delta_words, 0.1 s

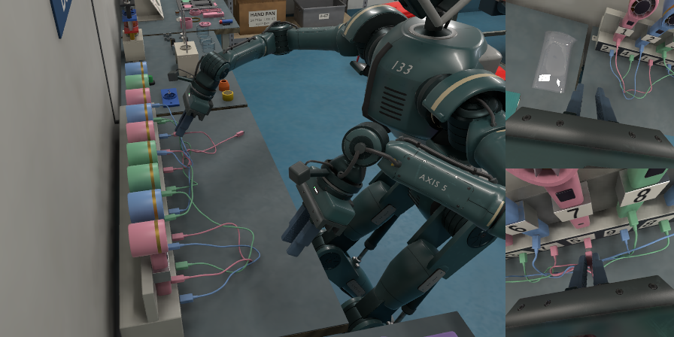R -207 692 1181, -50 86 -11, -22 0 98, 11. L 62 571 603, -50 86 -11, -21 0 98, 23. Base. Camera 791, 0 57 82, 100 1 0

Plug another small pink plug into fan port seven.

R left 5 near 5 tipaway 0 close 11 L right 0 B500500500
